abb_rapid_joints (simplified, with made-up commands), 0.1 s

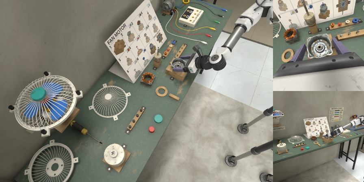R joints 44 94 -111 126 -158 73 103, 784 106 77, 83 0 -56, 0 -100 -1, 88. Torso joints 635. Base. Camera 595 762 913, 31 -39 -87, -84 -53 -6
MoveAbsJ [43.7,94.0,-111.1,125.8,-158.1,73.4,103.1], v10, fine, tool0;
g_MoveTo 88.2;
Set_torso [634.5];
Set_base [0.0,0.0,0.0];

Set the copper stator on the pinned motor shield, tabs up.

MoveAbsJ [44.4,95.2,-109.2,127.8,-156.0,74.6,102.7], v80, fine, tool0;
